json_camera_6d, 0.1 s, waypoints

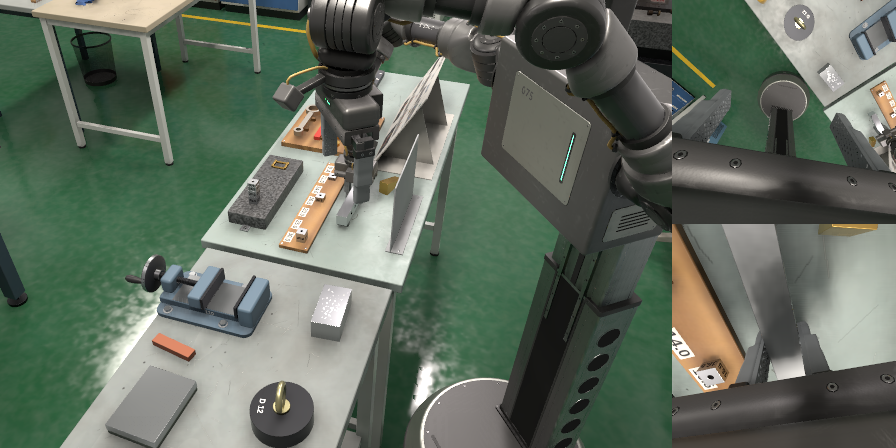R 54 -77 1746, -1 78 63, 94 21 -26, 30. L 12 -75 843, -1 78 63, -35 -59 73, 110. Base. Camera 1914, 1 -78 -63
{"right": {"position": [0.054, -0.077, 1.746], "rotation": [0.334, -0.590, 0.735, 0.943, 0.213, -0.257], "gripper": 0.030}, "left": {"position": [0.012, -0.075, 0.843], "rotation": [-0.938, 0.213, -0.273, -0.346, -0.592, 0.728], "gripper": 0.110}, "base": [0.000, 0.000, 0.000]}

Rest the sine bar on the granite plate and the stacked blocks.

{"right": {"position": [0.051, -0.094, 1.732], "rotation": [0.334, -0.591, 0.735, 0.942, 0.214, -0.257], "gripper": 0.000}, "left": {"position": [0.012, -0.075, 0.842], "rotation": [-0.938, 0.212, -0.273, -0.346, -0.592, 0.728], "gripper": 0.110}, "base": [0.000, 0.000, 0.000]}
